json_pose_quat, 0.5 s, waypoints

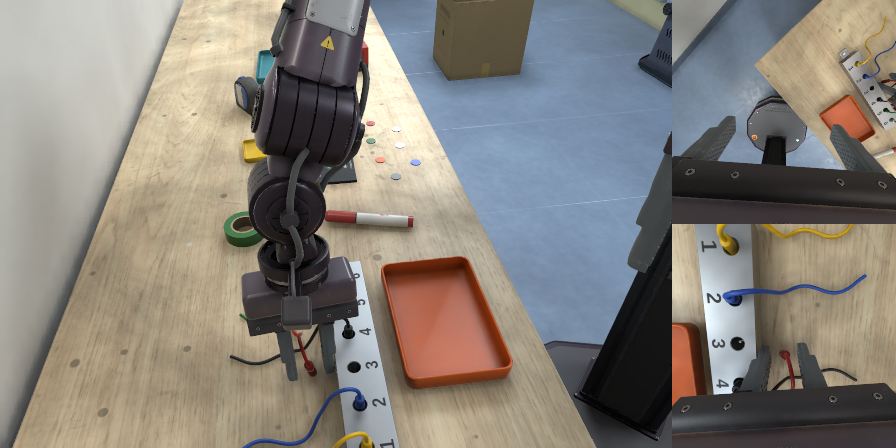R 546 -325 27, 11 14 -98, 77 -64 0, 30. L 512 -18 314, 0 0 -100, 0 -100 0, 110. Camera 777 -76 512, -58 -50 -64, -62 78 -4
{"right": {"position": [0.546, -0.325, 0.027], "rotation": [0.039, -0.903, -0.421, -0.079], "gripper": 0.030}, "left": {"position": [0.512, -0.018, 0.314], "rotation": [0.001, -1.000, 0.000, 0.000], "gripper": 0.110}}

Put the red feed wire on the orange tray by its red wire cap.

{"right": {"position": [0.547, -0.325, 0.026], "rotation": [0.038, -0.902, -0.421, -0.080], "gripper": 0.000}, "left": {"rotation": [0.000, -1.000, 0.000, 0.000]}}
